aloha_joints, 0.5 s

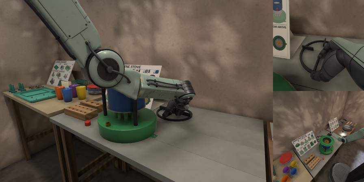R joints 22 25 51 49 -53 -26, 709 -64 23, 6 57 -82, 99 -11 0, 34, tips 20 19 149, 20 91 150, 8 52 85, -14 48 76. Torso joints 713. Base. Camera -5 -411 357, 76 60 -25, 61 -79 -3
[0.382, 0.437, 0.898, 0.849, -0.932, -0.448, 0.29, 0.020, 0.019, 0.149, 0.020, 0.091, 0.150, 0.008, 0.052, 0.085, -0.014, 0.048, 0.076, 0.713, 0.000, 0.000, 0.000]

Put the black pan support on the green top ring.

[0.384, 0.427, 0.954, 0.828, -0.970, -0.415, 0.16, 0.021, 0.043, 0.145, 0.023, 0.067, 0.145, 0.008, 0.052, 0.078, -0.014, 0.050, 0.071, 0.713, 0.000, 0.000, 0.000]
